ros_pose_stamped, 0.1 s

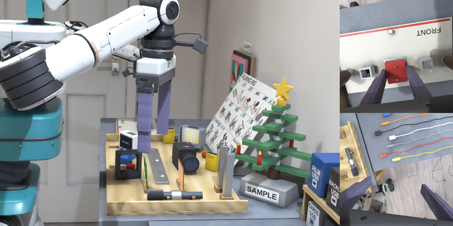R 330 -389 253, 0 0 -100, -42 -91 0, 128. L 452 536 39, 0 0 -100, 7 100 0, 49. Base. Camera 168 -1322 535, 20 95 -24, 98 -19 5
right_pose: {position: {x: 0.3301, y: -0.3892, z: 0.2527}, orientation: {x: 0.976, y: -0.216, z: 0.000, w: 0.000}}
right_gripper: {position: 0.1280}
left_pose: {position: {x: 0.4521, y: 0.5359, z: 0.0388}, orientation: {x: -0.035, y: -0.999, z: 0.001, w: 0.000}}
left_gripper: {position: 0.0493}
base: {forward: 0.0000, left: 0.0000, turn_left: 0.000}

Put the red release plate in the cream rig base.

right_pose: {position: {x: 0.3300, y: -0.3893, z: 0.2527}, orientation: {x: 0.976, y: -0.216, z: 0.000, w: 0.000}}
left_pose: {position: {x: 0.4521, y: 0.5362, z: 0.0349}, orientation: {x: -0.035, y: -0.999, z: 0.001, w: 0.000}}
left_gripper: {position: 0.0350}
